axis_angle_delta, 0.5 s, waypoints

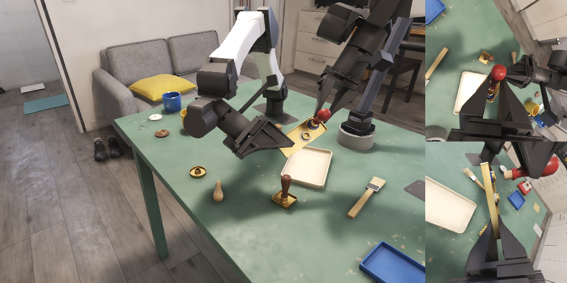R 326 49 132, -42 76 -50, 40 65 65, 8. L 291 97 207, 56 -5 -83, 55 -73 41, 18. Camera 713 426 450, -40 -76 -51, -87 49 -5

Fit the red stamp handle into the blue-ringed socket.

right rotation: 0.42 0.91 0.01 0.1; gripper: 0.4
left position: -0.4 -0.3 -0.3; gripper: 0.9
